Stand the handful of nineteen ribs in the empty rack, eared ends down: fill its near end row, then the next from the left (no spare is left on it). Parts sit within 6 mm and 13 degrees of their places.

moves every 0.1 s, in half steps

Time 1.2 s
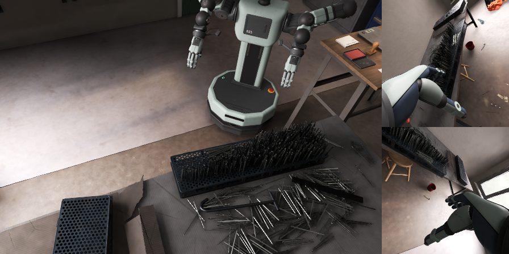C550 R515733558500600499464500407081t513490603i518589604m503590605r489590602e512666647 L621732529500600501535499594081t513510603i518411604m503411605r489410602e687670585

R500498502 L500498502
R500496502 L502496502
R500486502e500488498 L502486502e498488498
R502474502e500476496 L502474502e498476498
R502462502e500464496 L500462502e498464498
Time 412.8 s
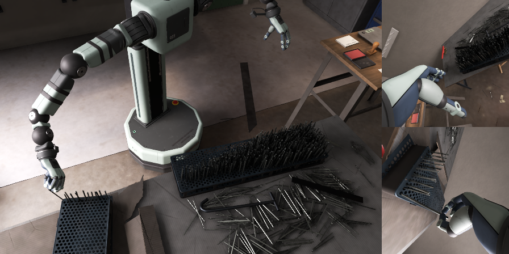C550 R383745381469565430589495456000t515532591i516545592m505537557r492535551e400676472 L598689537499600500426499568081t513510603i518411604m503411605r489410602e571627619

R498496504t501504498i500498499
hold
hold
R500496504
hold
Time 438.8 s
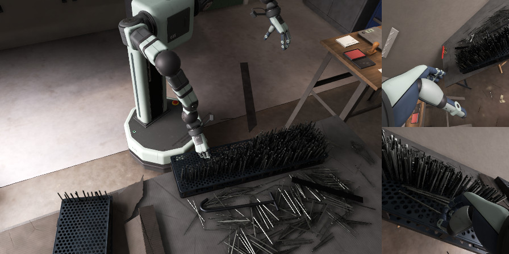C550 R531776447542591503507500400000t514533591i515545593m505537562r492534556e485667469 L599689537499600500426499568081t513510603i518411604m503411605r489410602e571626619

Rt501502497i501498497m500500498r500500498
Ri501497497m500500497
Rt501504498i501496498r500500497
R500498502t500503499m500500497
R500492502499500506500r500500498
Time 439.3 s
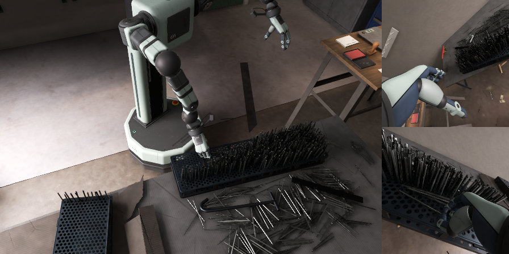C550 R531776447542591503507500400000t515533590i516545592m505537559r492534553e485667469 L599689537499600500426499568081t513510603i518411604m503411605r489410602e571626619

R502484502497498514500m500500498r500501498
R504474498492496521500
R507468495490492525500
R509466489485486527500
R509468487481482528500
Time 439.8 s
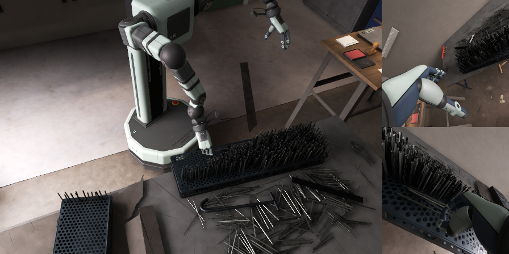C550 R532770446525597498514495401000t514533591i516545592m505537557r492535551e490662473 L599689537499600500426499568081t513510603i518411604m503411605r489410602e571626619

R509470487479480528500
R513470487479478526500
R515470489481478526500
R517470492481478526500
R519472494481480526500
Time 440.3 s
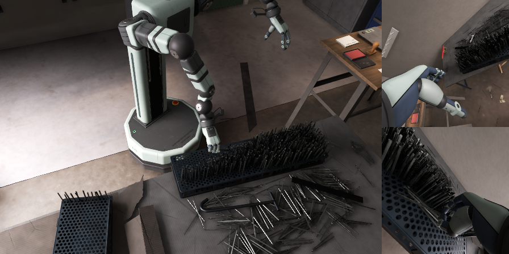C550 R535763443502599484535484408000t514533591i516545592m505537557r492535551e497657482 L599689537499600500426499568081t513510603i518411604m503411605r489410602e571626619

R521472494482480524500
R522474496480478524500
R522474498479478526500
R524476500481480526500
R524476500481480526500
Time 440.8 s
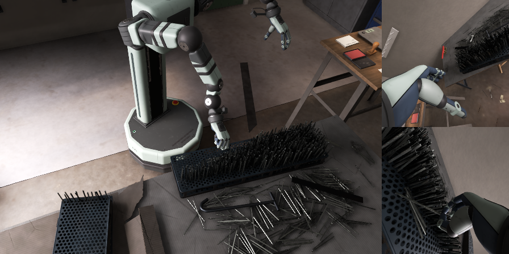C550 R541756441485593466556480420000t514533591i516545592m505537557r492535551e504656491 L599689537499600500426499568081t513510603i518411604m503411605r489410602e571626619

R526480505481478526500
R525480507479478526500e518514524
R522474506480478524500e505508507
R514466503482480524500e498498498
R490440495484482523500e488464501
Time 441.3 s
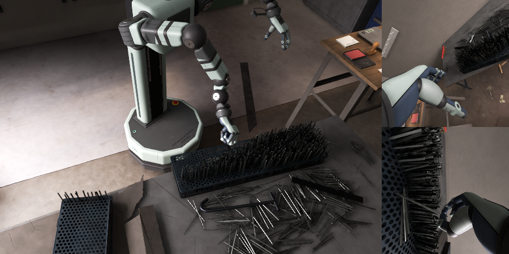C550 R547749442473580446575482436000t514533591i516545592m505537557r492535551e507657496 L599689537499600500426499568081t513510603i518411604m503411605r489410602e571627619

R465416491486484519500e474430503
R443406482488486515500
R434414477491488513500
R421436468493492511500
R410458457493494509500e453450485
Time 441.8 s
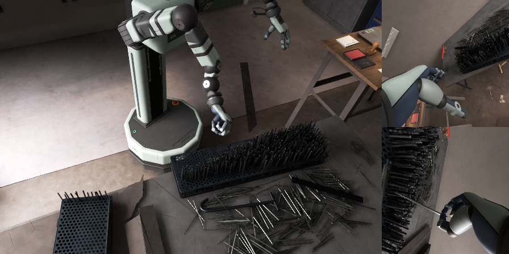C550 R533728436469569435584488447000t514533591i516545592m505537557r492535551e497637496 L599689537499600500426499568081t513510603i518411604m503411605r489410602e571627619

R402478450495496506500e452464475
R401490448
R399496448500498502500
R399498448
R398498450500498502500
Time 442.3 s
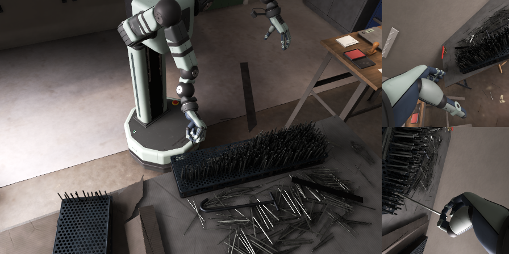C550 R508725423468567432586490450000t514533591i516545592m505537557r492535551e482630487 L599689537499600500426499568081t513510603i518411604m503411605r489410602e571627619

R400498450
R401496448498498502500
R401496448
R401496448498498502500
R403496448
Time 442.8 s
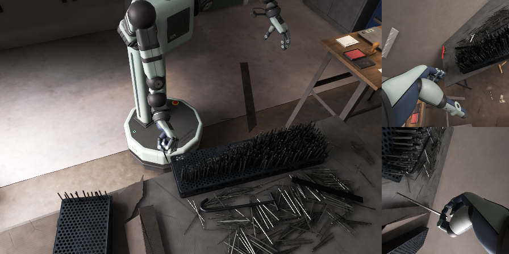C550 R481724409468565431587491451000t514533591i516545592m505537557r492535551e462628478 L599689537499600500426499568081t513510603i518411604m503411605r489410602e571627619

R403498448500498502500
R403496448498496502500
R403496448
R403496448498498502500
R403498448498498502500
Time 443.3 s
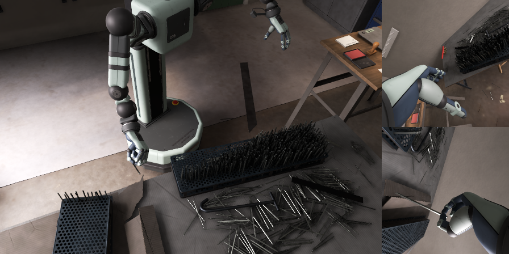C550 R455724395468563430588492453000t514533591i516545592m505537557r492535551e446632472 L598689537499600500426499568081t513510603i518411604m503411605r489410602e571627619

R403498448498498502500
R401496448498498502500e441534482
R402496450498498502500
R410496455
R423496462498498502500
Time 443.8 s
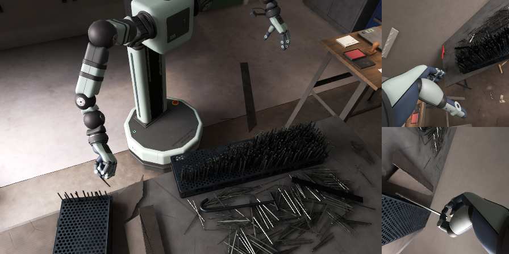C550 R430723381468562428589493454000t514533591i516545592m505537557r492535551e432641467 L598689537499600500426499568081t513510603i518411604m503411605r489410602e571627619

R448496475
R471496485
R484496494
R490496497
hold
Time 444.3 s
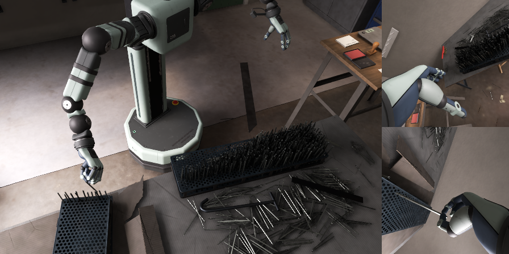C550 R422723377468561428589493455000t514533591i516545592m505537557r492535551e427645466 L599689537499600500426499568081t513510603i518411604m503411605r489410602e571627619

hold
R500498502
hold
hold
R502506504498500500500
R502514504
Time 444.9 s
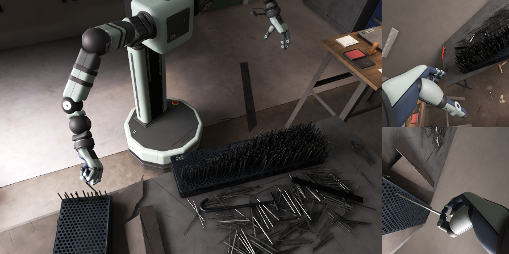C550 R422724377468561427589493455000t514533591i516545592m505537557r492535551e427646466 L598689537499600500426499568081t513510603i518411604m503411605r489410602e571627619

R502526502496500500500
R504532502
R506538505496500502500
R507538507496500502500
R505536509
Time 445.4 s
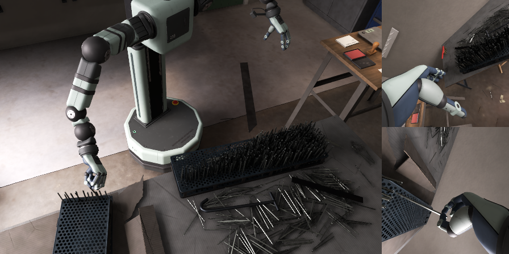C550 R423733377468558425589492455000t514533591i516545592m505537557r492535551e426652464 L598689537499600500426499568081t513510603i518411604m503411605r489410602e571627619

R505530509498500500500
R505526509
R505526511e488520497
R503526510
R505522511
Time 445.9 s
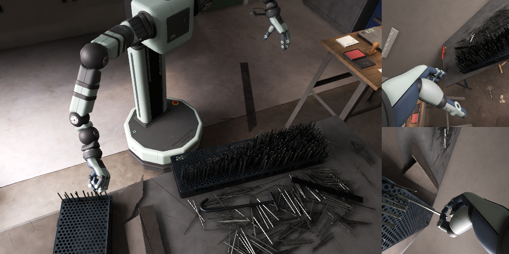C550 R424741379468558425589492455000t514533591i516545592m505537557r492535551e424657462 L598689537499600500426499568081t513510603i518411604m503411605r489410602e571627619

R503516510
R503512508
R501506506
hold
hold
hold
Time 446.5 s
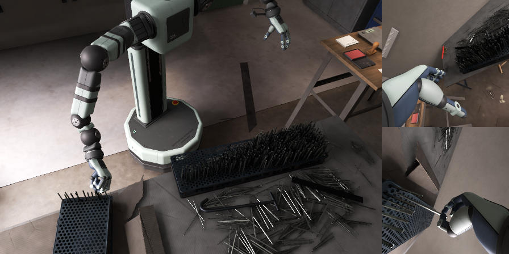C550 R425744380468558425589492455000t514533591i516545592m505537557r492535551e424659462 L598689537499600500426499568081t513510603i518411604m503411605r489410602e571627619

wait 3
R502496502
hold
R502496504498500500500
hold
hold
R500500504
R499504506502500500500
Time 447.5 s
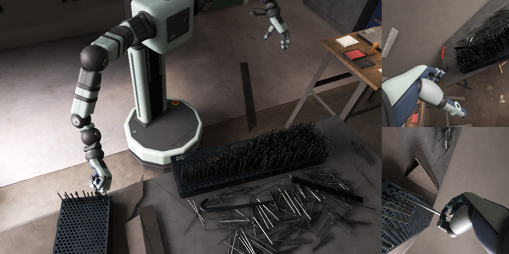C550 R425744380468557425589491455000t514533591i516545592m505537557r492535551e424659462 L598689537499600500426499568081t513510603i518411604m503411605r489410602e571627619

R499508506
R500510504
R498508502
R498506502
R500502502
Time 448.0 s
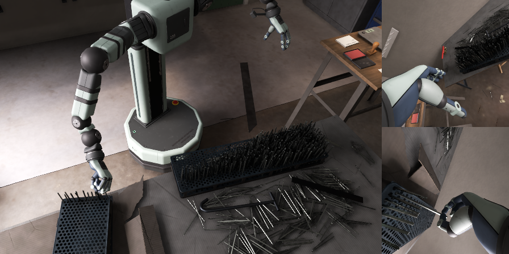C550 R425746381467558425589492455000t514533591i516545592m505537557r492535551e424661462 L598689537499600500426499568081t513510603i518411604m503411605r489410602e571627619

hold
hold
R500498502
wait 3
R502498504
hold
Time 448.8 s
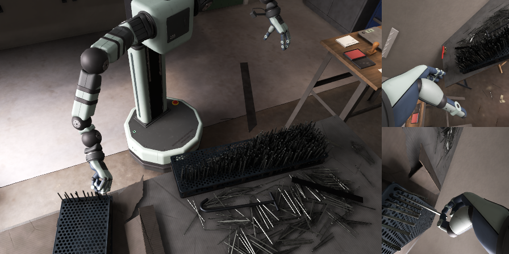C550 R425747381467558425589492455000t514533591i516545592m505537557r492535551e423662461 L598689537499600500426499568081t513510603i518411604m503411605r489410602e571627619

R501496506498500502500
R501496506
R502498504498500502500
R502498504498500502500
R501498506500500504500
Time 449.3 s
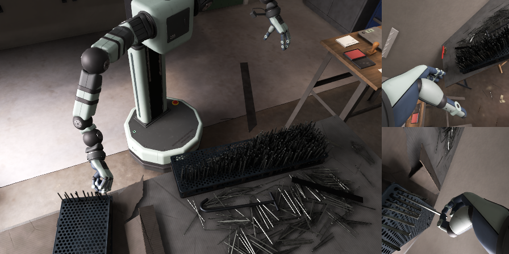C550 R425747381466556424589493455000t514533591i516545592m505537557r492535551e424661461 L598689537499600500426499568081t513510603i518411604m503411605r489410602e571627619

R503498506
R502500504498500502500
R502502504
R500508504
R500510504
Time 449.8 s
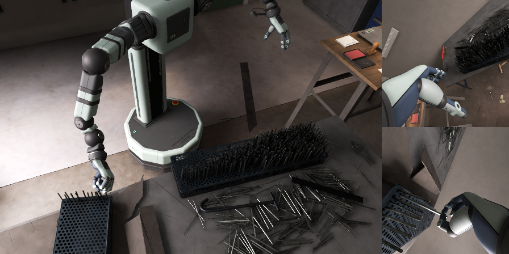C550 R426748382466555424589494455000t514533591i516545592m505537557r492535551e425662461 L598689537499600500426499568081t513510603i518411604m503411605r489410602e571627619

R500510504
R502508504
R502506504
hold
hold
hold
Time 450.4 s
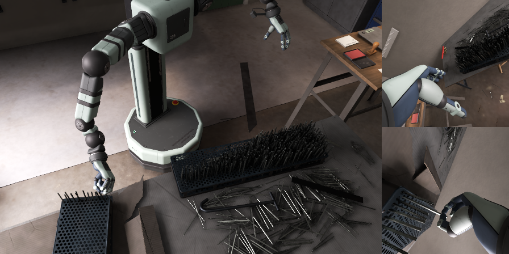C550 R426750382466555424589494455000t514533591i516545592m505537557r492535551e424664461 L598689537499600500426499568081t513510603i518411604m503411605r489410602e571627619

R499502506496500502500
R501506510494500501500
R501510512492500501500
R501510510490500501500
R499510510490500501500
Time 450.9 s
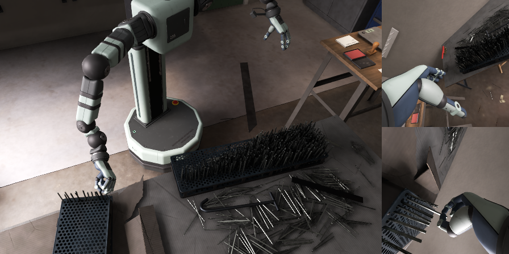C550 R426753384465550421589492455000t514533591i516545592m505537557r492535551e424667460 L598689537499600500426499568081t513510603i518411604m503411605r489410602e571627619

R501508510490500501500
R501506510492500501500
R501506508492500501500t501503499i500497498
Rt500501500i500499500
R500500504t500499500i500501500
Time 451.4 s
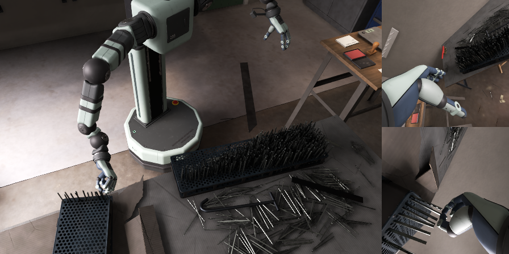C550 R426754385465545418589490456000t514533591i516545592m505537557r492535551e423672460 L598689537499600500426499568081t513510603i518411604m503411605r489410602e571627619

hold
Rt500498500i500502500
Rt500496500i499505500m500500502r500500502
Rt500493500i499508500m500500503r500499503
R500498502m500500504r500499504
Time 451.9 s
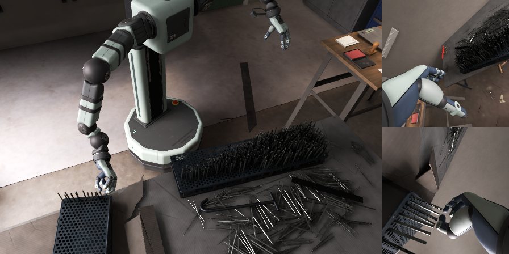C550 R426754385465545418589490456003t514528591i515551592m505536560r492534553e423672460 L598689537499600500426499568081t513510603i518411604m503411605r489410602e571627619

Rm500500502
Rm500500502
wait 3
R500494502
R500490502
R500484502
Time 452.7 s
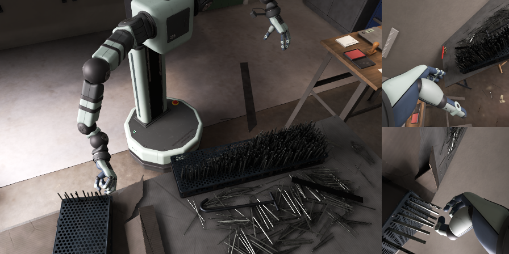C550 R426754385465545418589490456007t514525591i515554592m505536562r492534555e423671460 L598689537499600500426499568081t513510603i518411604m503411605r489410602e571627619

R500480502
R500484502
hold
hold
hold
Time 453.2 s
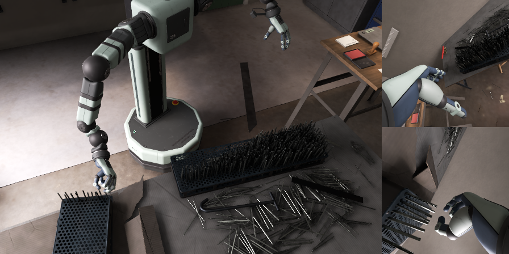C550 R426751385465545418589490456007t514525591i515554592m505536562r492534555e424669460 L598689537499600500426499568081t513510603i518411604m503411605r489410602e571627619

R503480508t500497500i499503500
R508464517t500494501i499506500e504464504
R527450531505502494500t499492499i498509499e513438507
R544448543511506489500t499490501i499511499e521424512
R563460550518512484500t499488500i499512500
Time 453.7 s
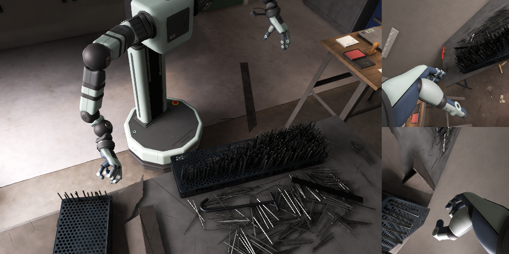C550 R433742392465551421587488453022t513516591i513564591m505536562r492534555e426657462 L598689537499600500426499568081t513510603i518411604m503411605r489410602e571627619

R577482556522516480500t499488505i499512505
R585494557524516476500t499490506i499510507
R585498555524516476500e504458517
R585496555524516476500t500496503e496466516
R585496557524514476500e495474514
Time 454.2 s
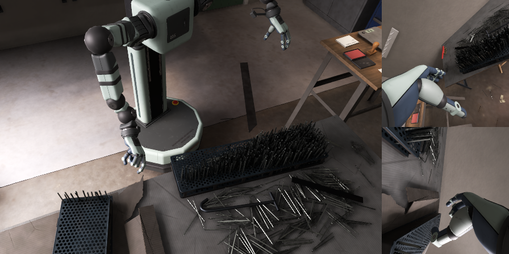C550 R455742406468573440576482438040t513504597i512576598m505536562r492534555e430644466 L598689537499600500426499568081t513510603i518411604m503411605r489410602e571626619

R583496556524514476500
R583496556526516476500
R583496554526516476500
R581496554524516476500
R579498554524518476500e539502492
